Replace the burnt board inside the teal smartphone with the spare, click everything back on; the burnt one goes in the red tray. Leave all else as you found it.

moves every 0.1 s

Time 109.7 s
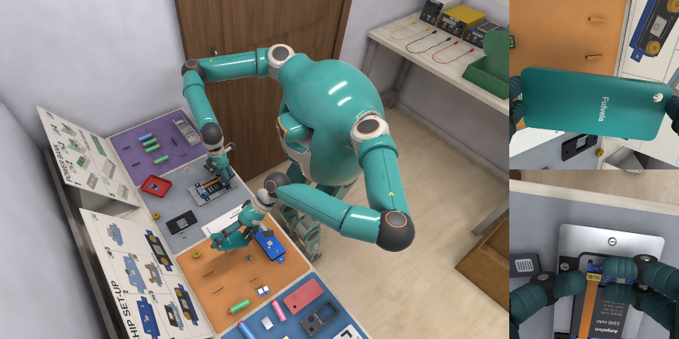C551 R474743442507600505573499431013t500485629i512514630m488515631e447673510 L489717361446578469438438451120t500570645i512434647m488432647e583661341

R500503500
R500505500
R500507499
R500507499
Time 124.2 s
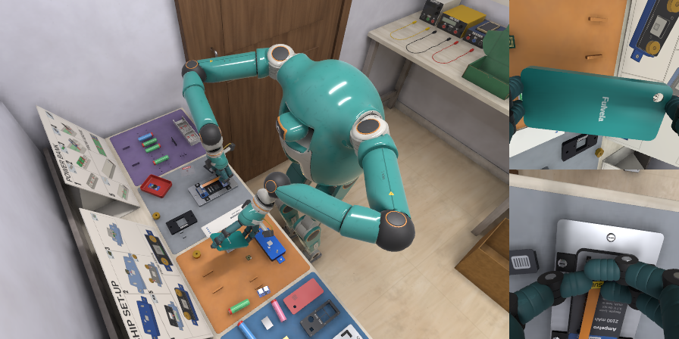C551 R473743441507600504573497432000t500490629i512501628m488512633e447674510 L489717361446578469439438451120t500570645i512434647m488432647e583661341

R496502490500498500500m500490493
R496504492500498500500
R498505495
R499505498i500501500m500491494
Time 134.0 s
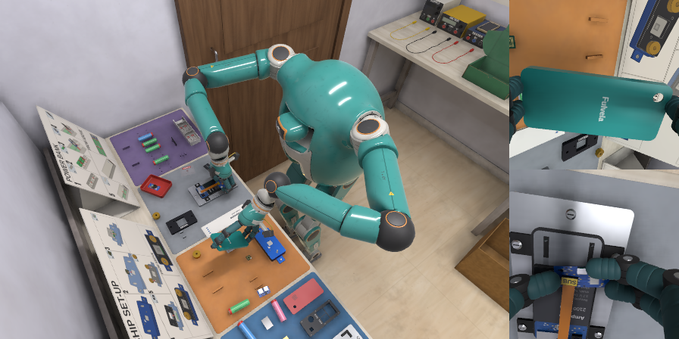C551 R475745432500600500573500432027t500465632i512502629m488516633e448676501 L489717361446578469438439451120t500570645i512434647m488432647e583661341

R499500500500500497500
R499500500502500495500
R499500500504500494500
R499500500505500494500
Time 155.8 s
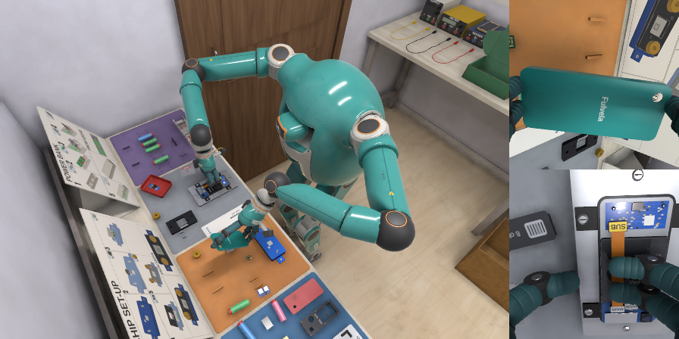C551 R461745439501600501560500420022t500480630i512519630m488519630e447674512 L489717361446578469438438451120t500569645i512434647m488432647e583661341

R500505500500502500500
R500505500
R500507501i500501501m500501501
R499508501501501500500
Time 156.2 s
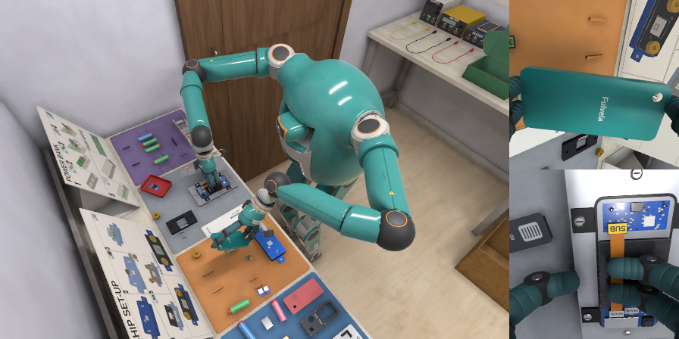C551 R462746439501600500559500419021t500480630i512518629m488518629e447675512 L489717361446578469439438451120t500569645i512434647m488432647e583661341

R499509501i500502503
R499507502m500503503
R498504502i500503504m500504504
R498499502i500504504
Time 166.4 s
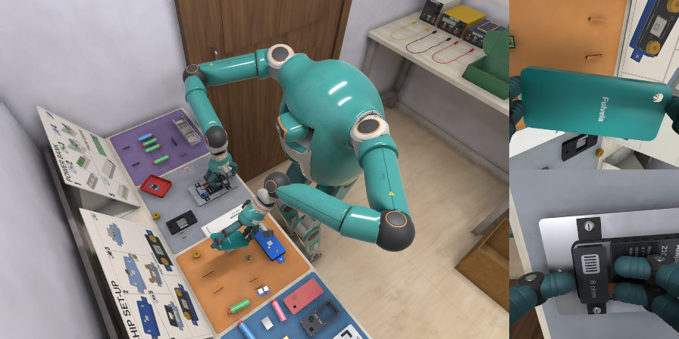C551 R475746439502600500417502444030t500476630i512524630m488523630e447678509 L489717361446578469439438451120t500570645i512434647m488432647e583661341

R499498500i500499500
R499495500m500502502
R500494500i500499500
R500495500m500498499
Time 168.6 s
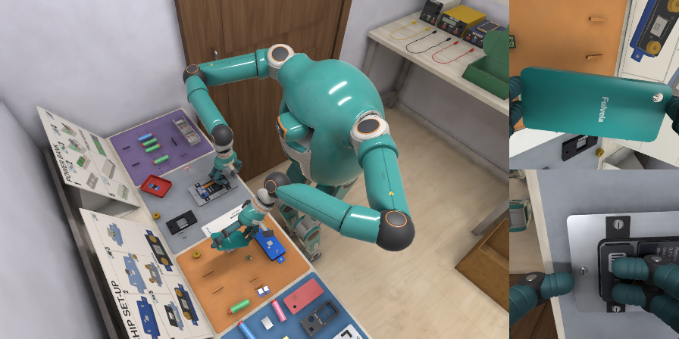C551 R479746442501600502419502441028t500476630i512521629m488521629e447678509 L489717361446578469438439451120t500570645i512434647m488432646e583661341

R501509501i500503504m500503504
R501510501i500504504
R502508501
R502506501i500505505m500504505
R501500501501500499500m500504505e499496498
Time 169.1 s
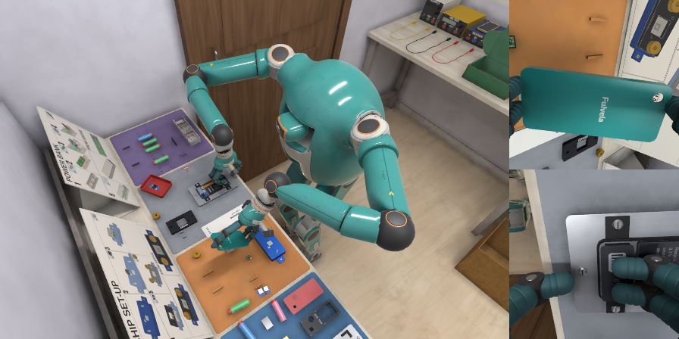C551 R479746442501600502419502441028t500476630i512521629m488521629e447678509 L489717361446579469438439451120t500570645i512434647m488432646e583661341

R499494499i500505505m500504505
R494489495499500501500m500504503
R490485493498500503500i500501500m500501500
R491488494498500503500i500498498m500498498
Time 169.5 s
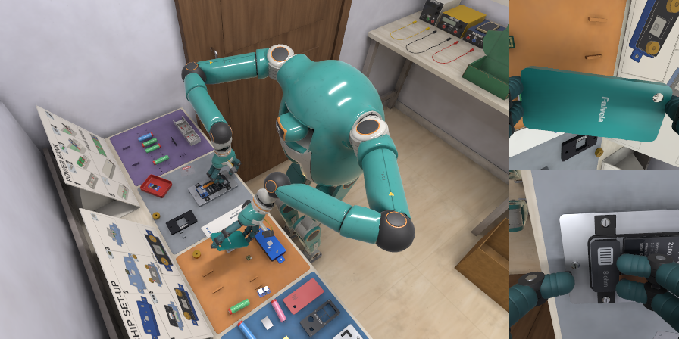C551 R477743441500600501419500441032t500476630i512526634m488525634e447675508 L489717361446578469439438451120t500570645i512434647m488432646e583661340

R495494497i500497497m500497497
R498498499
hold
hold
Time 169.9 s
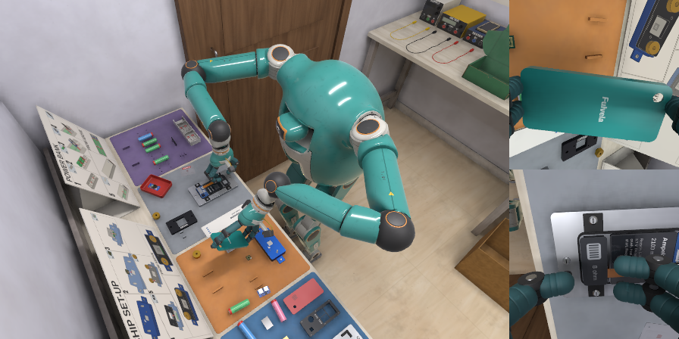C551 R475740439498600499419498441030t500476630i512523631m488522631e447673508 L489717361446578469439438451120t500570645i512434647m488432646e583661340

hold
R499498500500500501500
R498495501
R492491502499500502500
R484488505498500504500
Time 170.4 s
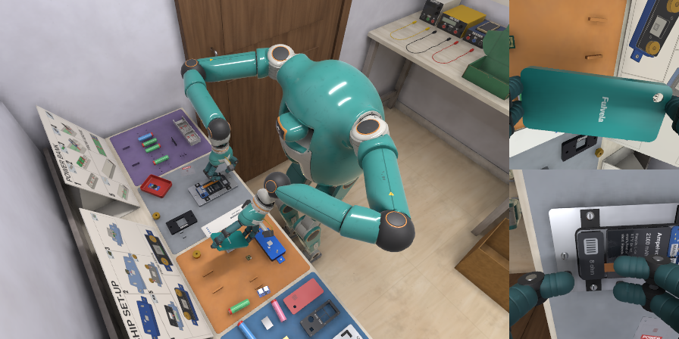C551 R474738440496600499419496441030t500476630i512523631m488522631e447672509 L489717361446578469439438451120t500570645i512434647m488432646e583661340

R474485508496500506500 L499501504501500499500
R465484510495500507500 L497502510501500498500
R460485511495500509500 L493504519502500496500
R457486512495500510500 L490506527504499493500
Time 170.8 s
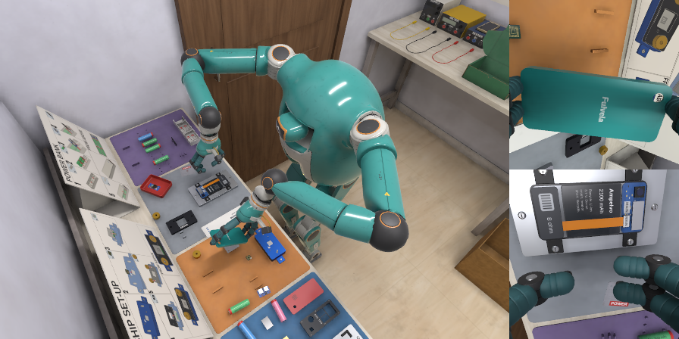C551 R459731443485599492420483442030t500476630i512523631m488522631e446667520 L487718366449581471436442450120t500570645i512434647m488432646e578662341

R456486512495500510500 L488507536506499491500i500510502m500509503
R455486513495500510500 L486508543506499490500e454503514
R456486513494500510500 L485509546506499489500e451503518
R456486513494501510500 L484509546507499489500e453505521
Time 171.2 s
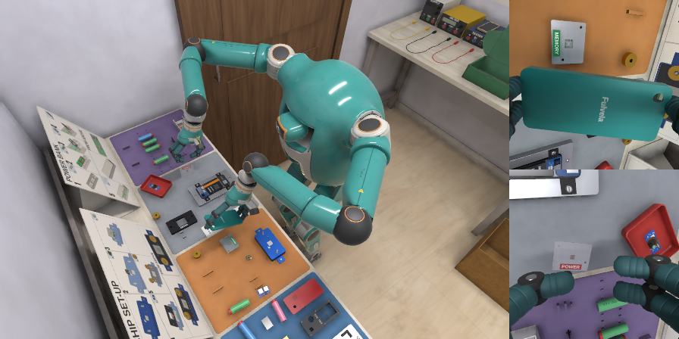C551 R439724448471594483424466444030t500476630i512523631m488522631e447663532 L481721384462590478430456444120t500570645i512434647m488432647e559664347

R457488513495501510500 L485511545507500489500e456507523
R458486512495500510500 L484508545507500489500
R463488511495500509500 L485509545507499489500
R470490509496500507500 L485509546506499490500
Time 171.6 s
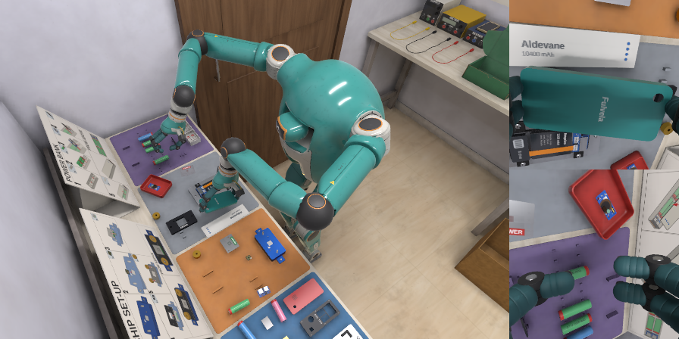C551 R420719453458587476430452448030t500476630i512523631m488522631e449661542 L474726404478597488425475439120t500570645i512434647m488432647e540667358

R480493506497500505500 L485510545506499490500
R489496503498500503500 L485510544507499490500
R495499501 L486511539506500491500
R498500500 L489513532505500492500
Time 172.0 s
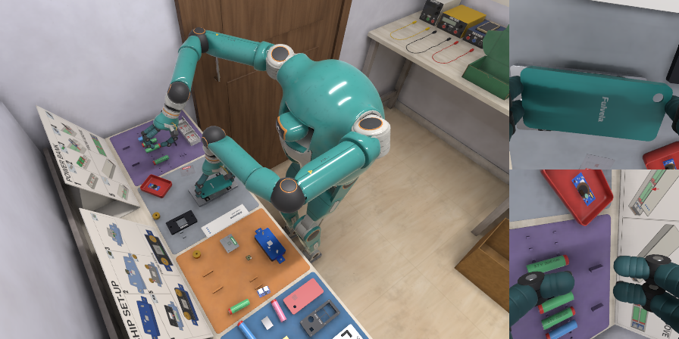C551 R414716454454585473432447449030t500476630i512523631m488522631e450661544 L469730421492600497423491437120t500570645i512434647m488432647e525672373

L493515522503499495500
L496515513502500498500
L498513506501500499500
L499510501
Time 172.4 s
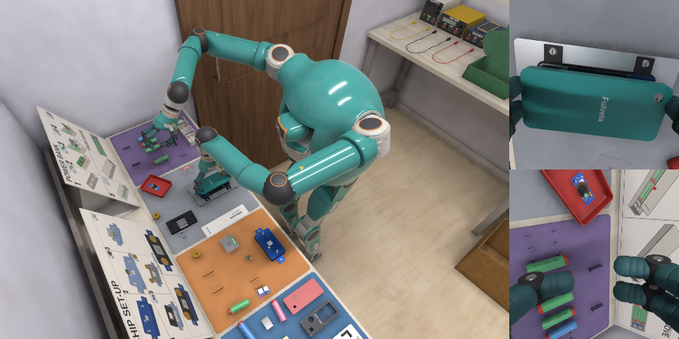C551 R414717454454584473432447449030t500476630i512523631m488522631e450661544 L466737430499600501423500436120t500570645i512434647m488432647e521676379

L500506500
L500503500
hold
hold
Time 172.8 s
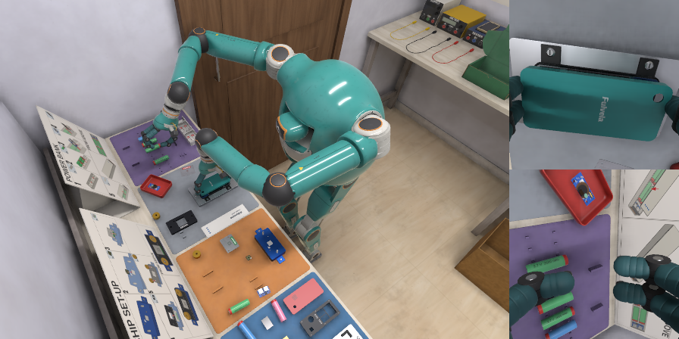C551 R414716454454584473432447449030t500476630i512523631m488522631e450661544 L466739430499600501423500436120t500570645i512434647m488432647e521677380

hold
L500502500
L499504500500500499500
L499506500
L499507501499500498500
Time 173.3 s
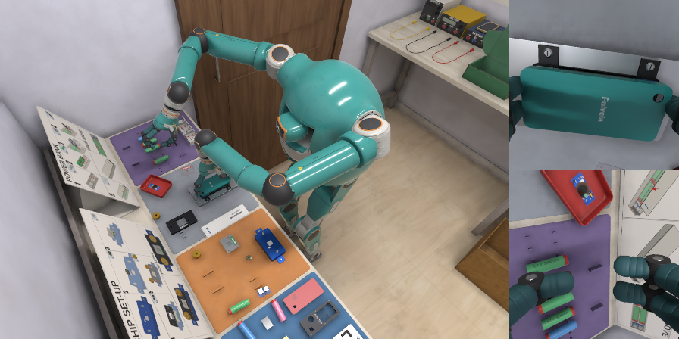C551 R414717454454584473432447449030t500476630i512523631m488522631e450661544 L465740430500600501423501436120t500570645i512434647m488432647e521678380

L499507501
L499506501
L500504500
L500502499
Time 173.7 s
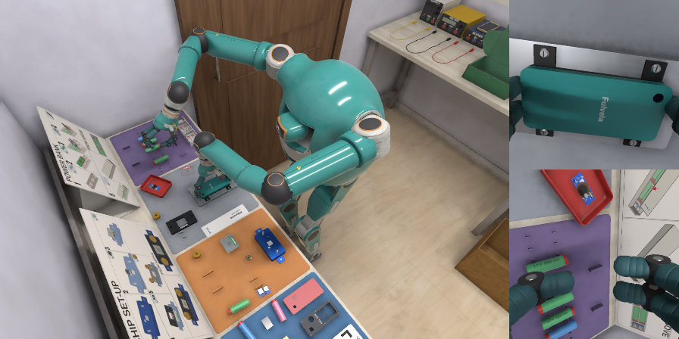C551 R414717454454585473432447449030t500476630i512523631m488522631e450661544 L465743431502600500423501436120t500570645i512434647m488432647e520679382

L500501499
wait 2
R500500500
Lt500491503i500508502m500507502
Lt500497501i500503501m500502501
Lt500501500i500499500m500499500
Lt500502500i500498500m500498500
Lt500503500i500497500m500497500
Lt500503500i500497500m500497500
Lt500503500
Lm500500501
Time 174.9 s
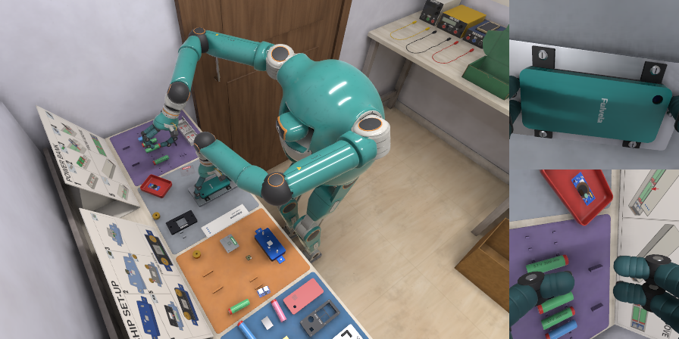C551 R414716454454585473432447449030t500476630i512523631m488522631e450661544 L465743430501600500423501436126t500574645i512429647m488427646e520679381

Lm500501500
Lt500501500
L500498500
L500494500
L500491500
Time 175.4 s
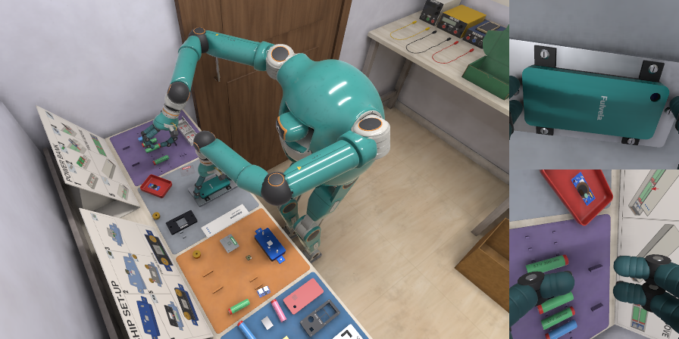C551 R414716454454585473432447449030t500476630i512523631m488522631e450661544 L465742430501600500423501436126t500576645i512429647m488428647e520678381

L500491501t500499500i500499500
L500493501t500498501
L500496500
hold
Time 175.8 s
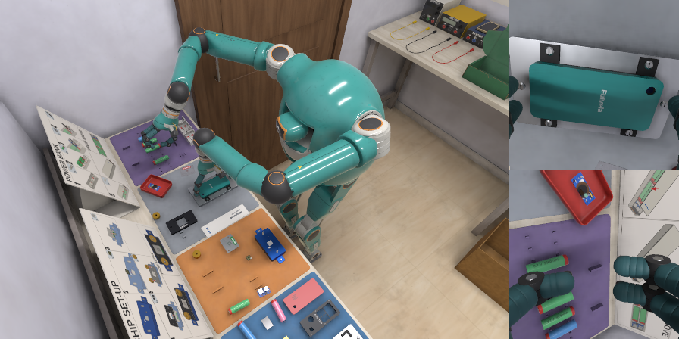C551 R414716454454584473432447449030t500476630i512523631m488522631e450661544 L465739430501600500423501436126t500574645i512428647m488428647e520677381

hold
L500500501500501500500t500495500i500504500m500504500
L499500501500502500500t500488500i500512500m500512500
L499501502500502500500t500488500m500512500
L499501502500502500500t500490500i500511500m500511500
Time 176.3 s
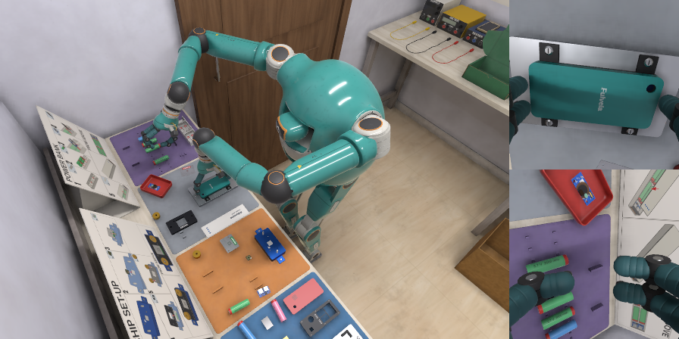C551 R414716454454584473432447449030t500476630i512523631m488522631e450661544 L465739431501600500422501438109t500564646i512438647m488438647e520677382

L499500502501503500500t500493500i500504500m500504500
L499500501501503500500t500495500i500504500m500504500
L499500501500503500500t500502500
Lt500492502i500512501m500513501
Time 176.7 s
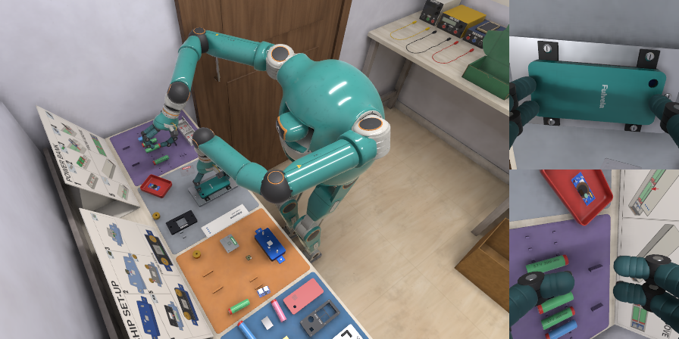C551 R414716454454585473432447449030t500476630i512523631m488522631e450661544 L465739432502600501419502441097t500558646i512443647m488444647e520677382

L500500501500501501500t500499500i500502500m500501500
Lt500490500i500508500m500508500
Lt500502498i500496499m500495499
L500501500
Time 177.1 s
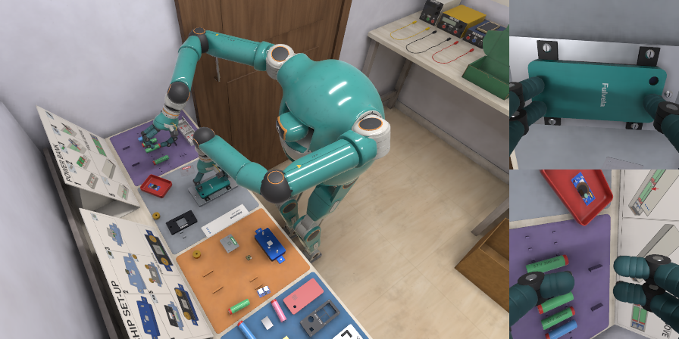C551 R414716454454584473432447449030t500476630i512523631m488522631e450661544 L465739432501600501418501442086t500552646i512449647m488450647e520677382

L500504500
L500506500t500502500m500498500
L500508500
L500510500
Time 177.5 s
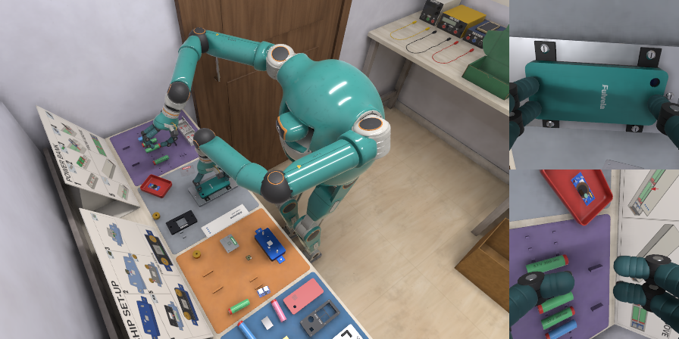C551 R414716454454584473432447449030t500476630i512523631m488522631e450661544 L464740432500600501418501442094t500556645i512445646m488445646e520677382

L500512500
L500513500
L500509500
L501503500
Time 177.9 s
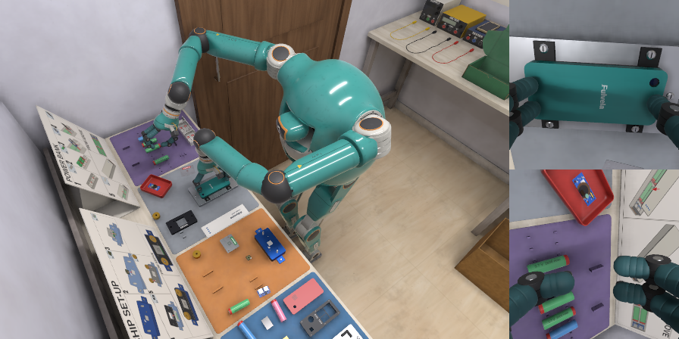C551 R414717454454585473432447449030t500476630i512523631m488522631e450661544 L464740432500600501418500442094t500555645i512445646m488445646e520678382

L501497499500498499500
L502490497501496499500i500500501
L502486497501495499500
L502489498500495499500
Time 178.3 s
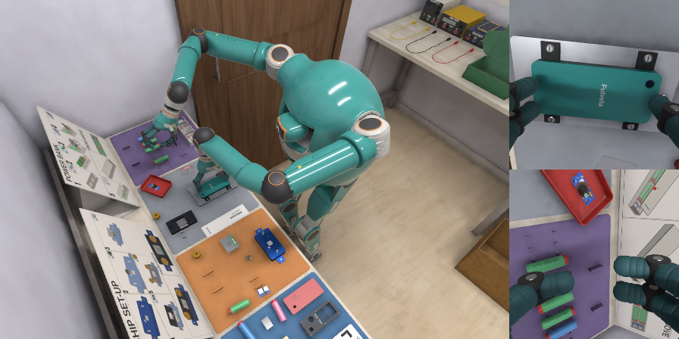C551 R414716454454584473432447449030t500476630i512523631m488522631e450661544 L465737431501600501421502438094t500556646i512445647m488445647e520676381

hold
L500499500
hold
hold
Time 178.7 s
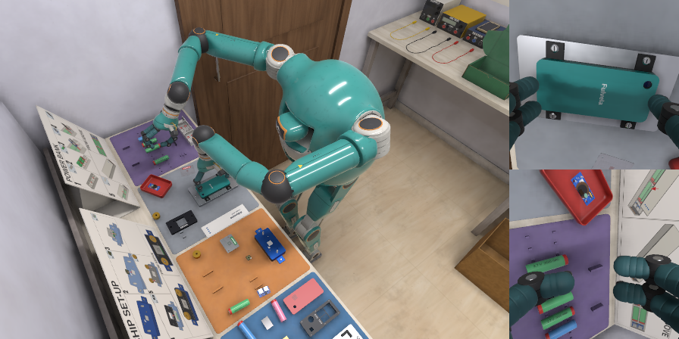C551 R414716454454584473432447449030t500476630i512523631m488522631e450661544 L465736431502600501423502436094t500556646i512445647m488445647e520675381

L500498498
L501495495500500501500
L505491487499500504500
L508489477497501506500
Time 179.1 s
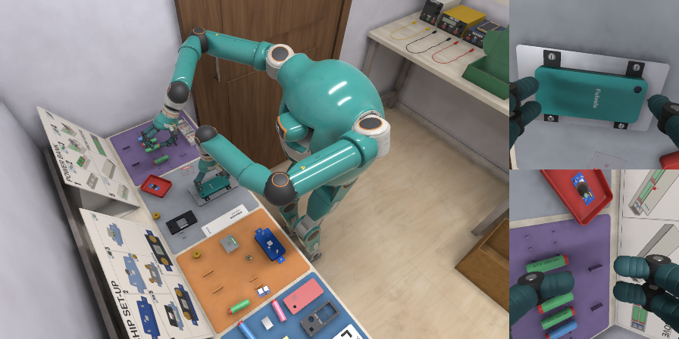C551 R414716454454584473432447449030t500476630i512523631m488522631e450661544 L467733427498600500423498437094t500556646i512445647m488445647e522674378

L511489468496501509500
L513489461495501511500
L514489457494501511500
L515489456493501511500
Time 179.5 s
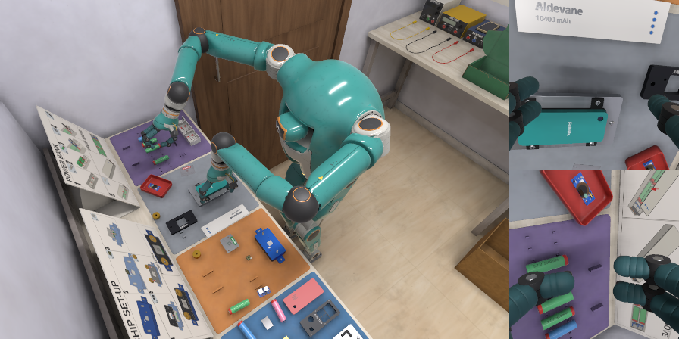C551 R414716454454584473432447449030t500476630i512523631m488522631e450661544 L471728411483598492423482438094t500556646i512445647m488445647e534670363

L515490456494502511500
L515490456494502512500
L515490456493501512500
L515490456493501511500e543491477
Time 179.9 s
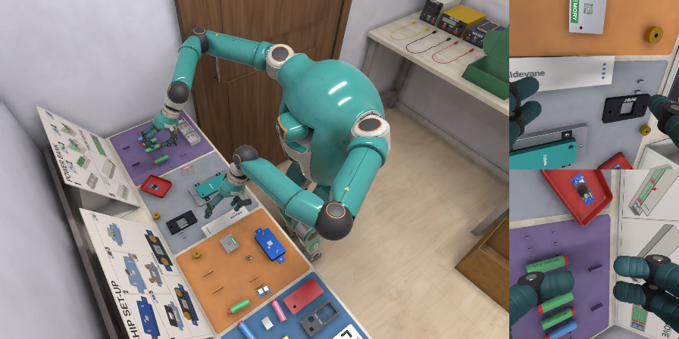C551 R414716454454584473432447449030t500476630i512523631m488522631e450661544 L479723389463591482428460444094t500556646i512445647m488445647e552666350

L514490456494501511500e546490479
Re500496499 L514490457494501511500
L513491462494501510500
L511492468495501509500
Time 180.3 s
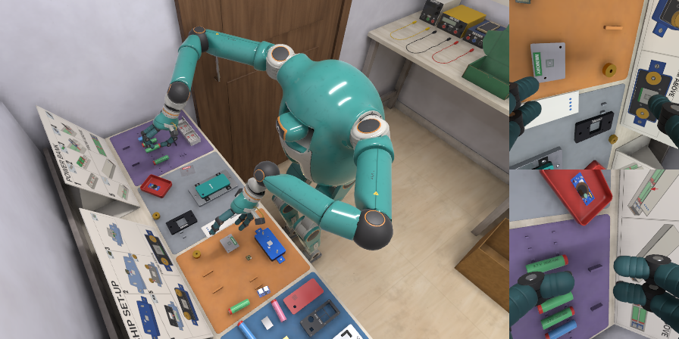C551 R414716454454584473432447449030t500476630i512523631m488522631e450660544 L485718371449582475435444449094t500556646i512445647m488445647e572663342

L507495478497501506500
L504497488498500503500
L501499495
hold
L500500499500500500500
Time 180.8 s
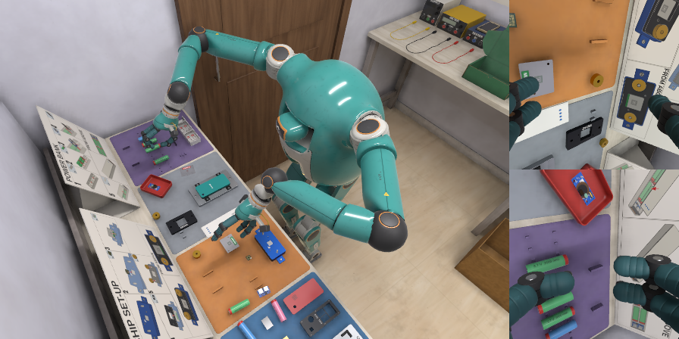C551 R414716454454585473432447449030t500476630i512523631m488522631e450660544 L486717366445579473437440451094t500556646i512445647m488445647e580662341

hold
hold
hold
hold
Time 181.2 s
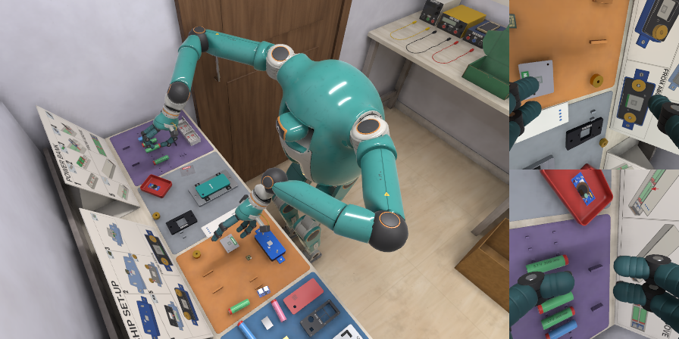C551 R414716454454585473432447449030t500476630i512523631m488522631e450660544 L486717366445579473437440451094t500556646i512445647m488445647e580662341

hold
hold
hold
hold
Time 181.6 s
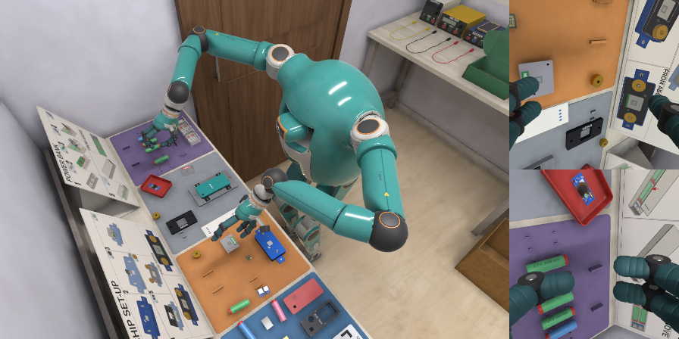C551 R414716454454585473432447449030t500476630i512523631m488522631e450660544 L486717366445579473437440451094t500556646i512445647m488445647e580662341

done
